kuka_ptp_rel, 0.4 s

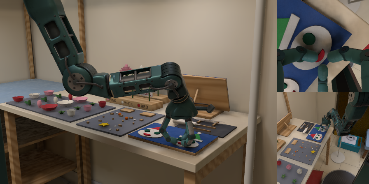R joints 44 15 84 34 -79 121, 429 -249 19, 0 0 -100, -96 -26 0, 20, tips 0 -18 136, 16 9 136, -16 9 136. Torso joints 726. Base. Camera -219 -875 387, 59 78 -21, 79 -61 -2

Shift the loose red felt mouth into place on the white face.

PTP_REL {A1 0.01, A2 0.00, A3 0.84, A4 -0.09, A5 -0.71, A6 0.48}
GRIP(20.2)
